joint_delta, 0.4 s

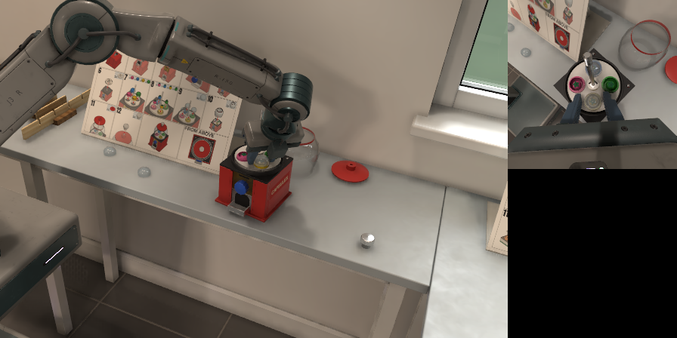R joints -47 42 -17 74 43 75 66, 479 445 135, -33 37 -87, 75 66 0, 38. Torso joints 395. Base. Camera 780 -420 718, -29 78 -56, 92 39 7

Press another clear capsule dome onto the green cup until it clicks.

R500489498493494514510500 B500500500
